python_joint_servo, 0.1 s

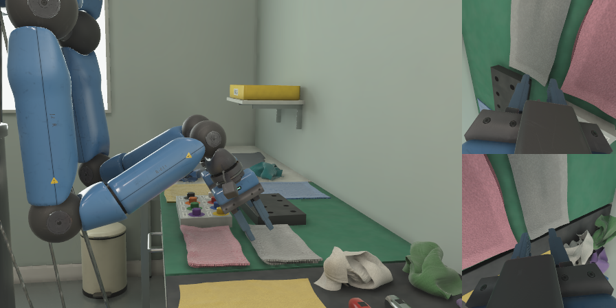R joints -13 -5 125 -7 -92 -78, 482 -147 873, 49 0 -87, 87 0 49, 34. L joints -31 1 118 -15 -93 -64, 482 39 872, 50 0 -87, -87 1 -50, 34. Torso joints 639. Base. Camera 246 -1070 1181, 18 97 -15, 98 -18 1
right.servo_j([-0.234, -0.082, 2.184, -0.117, -1.599, -1.367])
right.gripper.move(0.034)
left.servo_j([-0.542, 0.024, 2.065, -0.256, -1.628, -1.110])
left.gripper.move(0.034)
torso.move(0.639)
base.move(0.000, 0.000, 0.000)

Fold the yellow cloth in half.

right.servo_j([-0.211, 0.042, 2.155, -0.091, -1.781, -1.394])
right.gripper.move(0.037)
left.servo_j([-0.497, 0.133, 2.037, -0.202, -1.781, -1.160])
left.gripper.move(0.037)
